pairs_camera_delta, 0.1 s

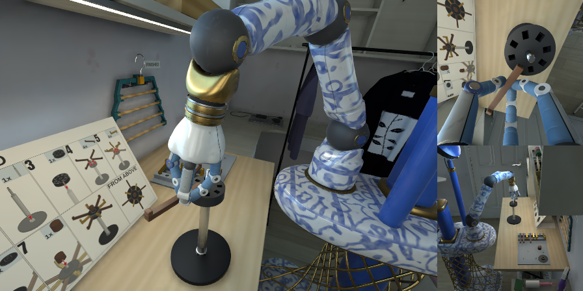R -57 88 366, -23 87 44, 76 44 -47, 8, tips 0 -16 147, 6 7 144, -7 7 144. Base. Camera 1316, 9 -91 -41

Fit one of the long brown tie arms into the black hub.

position x=+0 y=+6 z=+2 rotation rx=-0.1 ry=+0.0 rz=+0.0 grip=-8 thumb thumb_x=+0 thumb_y=+9 thumb_z=-4 index index_x=-3 index_y=-6 index_z=-3 middle middle_x=+3 middle_y=-5 middle_z=-2 | base forward=+0 left=+0 turn_left=+0.0
